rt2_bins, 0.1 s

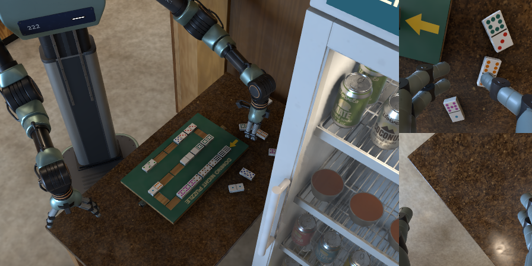R 580 -107 110, 0 0 -100, 0 100 0, 126, tips 0 -75 146, 12 74 147, -12 74 147. L 408 585 59, 0 -1 -100, -68 73 0, 37, tips 0 27 145, 12 -27 146, -12 -26 147. Base. Camera 1368 40 1398, -59 20 -78, 32 95 0

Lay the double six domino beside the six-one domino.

0 128 128 128 128 128 128 0 128 128 128 128 128 128 128 128 128 124 136 126 129 128 119 181 128 128 128 128 128 128 128 128 128 128 128 128
